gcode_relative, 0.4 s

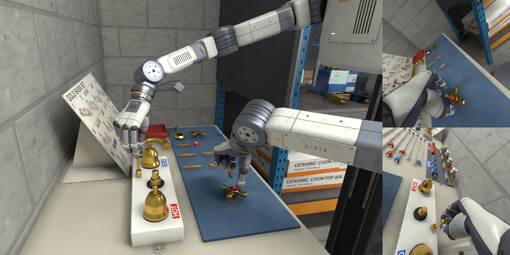R 694 -34 119, 3 4 -100, 49 87 5, 3, tips 16 38 124, 24 60 125, 6 52 124, -10 43 56, -22 42 51. L 444 64 66, 0 0 -100, 0 100 0, 26, tips 15 -18 125, 15 -75 126, 6 -43 75, -10 -40 66, -22 -39 59. Base. Camera 680 586 416, -20 -92 -35, -98 21 2

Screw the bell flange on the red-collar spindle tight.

T1 G91 G1 X-0.4 Y0.7 Z-6.4 A0.0 B0.0 C0.0 S0.0
